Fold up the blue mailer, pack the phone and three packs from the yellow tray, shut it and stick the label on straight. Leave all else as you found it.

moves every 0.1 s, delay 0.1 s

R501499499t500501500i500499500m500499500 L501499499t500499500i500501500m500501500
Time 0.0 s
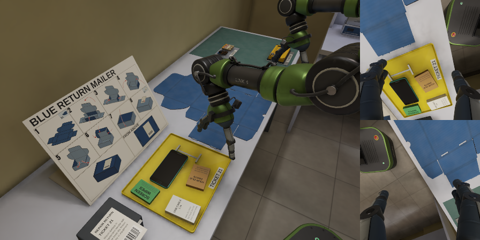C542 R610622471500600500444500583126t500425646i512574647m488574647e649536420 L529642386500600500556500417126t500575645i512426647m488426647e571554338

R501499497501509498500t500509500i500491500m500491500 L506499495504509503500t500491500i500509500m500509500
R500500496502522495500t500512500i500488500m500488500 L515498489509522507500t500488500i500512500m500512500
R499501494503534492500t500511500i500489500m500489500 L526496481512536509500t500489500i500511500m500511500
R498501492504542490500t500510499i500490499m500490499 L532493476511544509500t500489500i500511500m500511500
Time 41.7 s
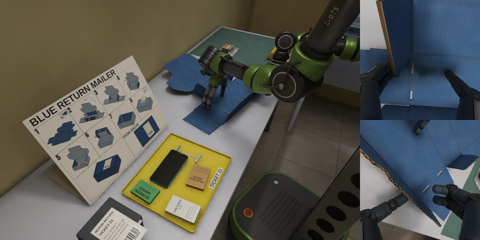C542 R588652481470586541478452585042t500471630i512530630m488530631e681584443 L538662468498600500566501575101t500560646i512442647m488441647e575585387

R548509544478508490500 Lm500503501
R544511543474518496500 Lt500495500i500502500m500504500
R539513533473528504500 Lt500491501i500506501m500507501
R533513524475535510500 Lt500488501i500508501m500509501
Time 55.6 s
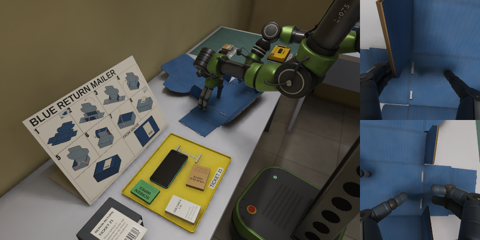C542 R574652498482596523556491582039t500470631i512527631m488527631e668586459 L534662465500600500566501575099t500558645i512442646m488442646e579584392

R560507565469520506500t500507495i500490497m500491497 Lm500501501
R559507564475506500500t500503499i500499500m500498500 Lt500503500i500499501
R556507559482491494500t500508498i500497499m500497499 L500514498
R541504543490487493500t500498503i500504502m500504502
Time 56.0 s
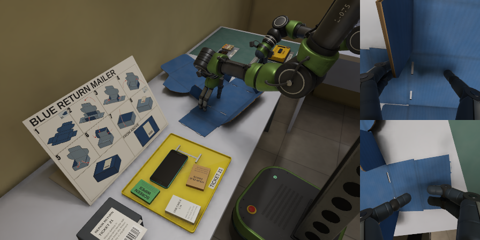C542 R593654518479598495572519567026t500477627i512520629m488520629e664586463 L534662465499600500566501575099t500558645i512442646m488441646e579584392

R523502525495490494500m500503501
Rt500496502 Lt500504501i500498501
Ri500501500
Rm500501500
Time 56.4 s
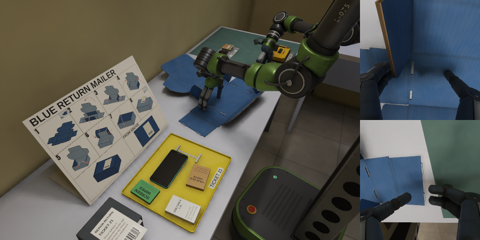C542 R603655529485598484565521573031t500475629i512524631m488523631e658585474 L534662465499600500566501575099t500558645i512442647m488441647e579584391

R499500500 Lt500505500
Lt500505499
Li500497500
hold
Lm500501500
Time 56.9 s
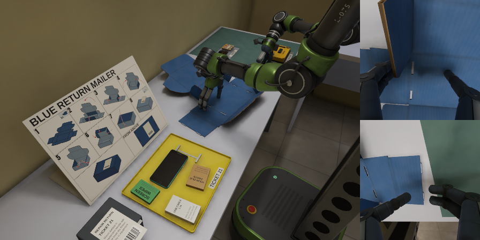C542 R604655529486598484565521573031t500475629i512524630m488524631e658585475 L534662465499600500566501575099t500559646i512443647m488442647e579584391

hold
Lt500505499
R498501501
Li500496500
R497501501
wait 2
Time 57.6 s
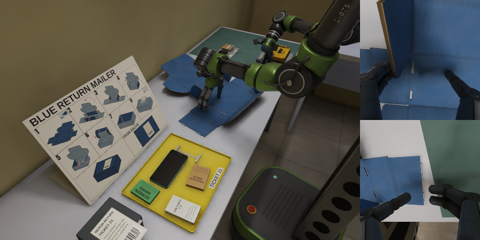C542 R603655529486598484565521573031t500475629i512524630m488524631e658585475 L534662465499600500566501575100t500559645i512443646m488442646e579584391

hold
R497516500
R496530499 Li500496500
R495535497 Lt500504500
R494528496 Li500495500m500502501
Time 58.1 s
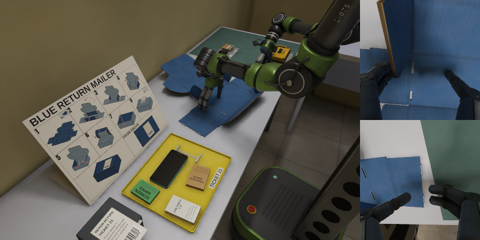C542 R603659529486598484565521573031t500475629i512524630m488524631e657585476 L534662465499600500566501575100t500559645i512443646m488442646e579584391

R492517493
R490508490
R488503489
R489499488499500501500
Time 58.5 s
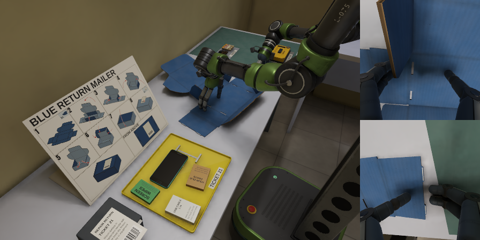C542 R601666527486598484565521573031t500475629i512524630m488524630e656584477 L534662465499600500566501575100t500559645i512442646m488442646e579584391

R490486490496500503500
R491472491493500506500
R489462489489500510500
R485460484486500512500i500494499m500494499 Lt500505500
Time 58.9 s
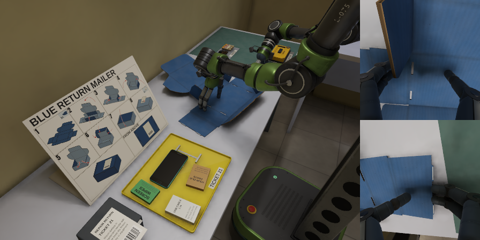C542 R598662524484597482564524573036t500475629i512529632m488529632e657585475 L534662465499600500566501575100t500559645i512442646m488441646e579584392

R479465477485499513500
R474474472485499513500i500491498m500491498
R474496472490499509500i500489498m500489498
R477520475496500503500i500491500m500491500 Lm500504502
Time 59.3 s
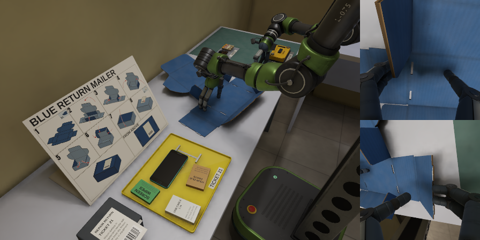C542 R594649519472591469560541568035t500475629i512528630m488528630e658585474 L534662465499600500566500575100t500558646i512441646m488441646e579584392

R483540482503500496500m500497503 Lt500506499
R488550487508500492500i500503505m500505508 Li500496500m500504501
R490540492510500491500i500505504m500505504 Lt500502500i500499500
R491528491508500493500i500505503m500504502 Lt500495501i500505501m500504501
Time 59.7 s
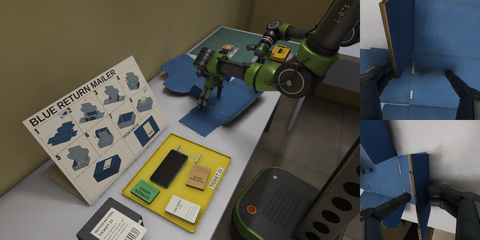C542 R588657512473591469560541568026t500475629i512519629m488519630e657585473 L534662465499600499566501575103t500561645i512438647m488443647e579584392

R491506490502500499500i500504503m500504501 Lt500489501i500510501m500507501
R491487490495500505500i500502501 Lt500488501i500511501m500509501
R490472489490500509500 Lt500489501m500508501
R488466487487500511500i500496499m500496499 Lt500492501i500510501m500507501
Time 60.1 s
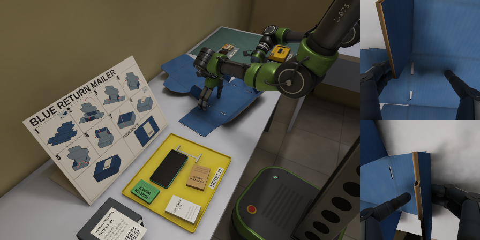C542 R586662510477594474562535570036t500475629i512528633m488528632e656585472 L534662465500600500566501575102t500559645i512438646m488441646e579584392

R485466484487499512500i500493498m500493498 Lt500495501i500508501m500506501
R485466483489500511500t500491502i500500499m500500499 Lt500497501i500507501m500505501
R493459494499502507500t500482513i500509512m500509512 Lt500499501i500506501
R505451507511504502500t500485514i500511516m500511516 Lt500500501m500504501
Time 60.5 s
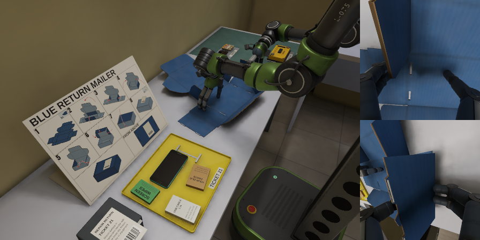C542 R583651507467587463557550565040t500474630i512531632m488531632e658585472 L534662466500600500566500575101t500557645i512438646m488440645e579584392

R512440515523506497500t500491511i500508515m500508515 Lt500500501i500505501
R512435514530507495500t500494505i500506508m500505508 L502513497i500504501
R496450492530506495500t500496503i500503504 Lt500499501
R477471469528504496500i500500499m500502502 Li500503501m500502501
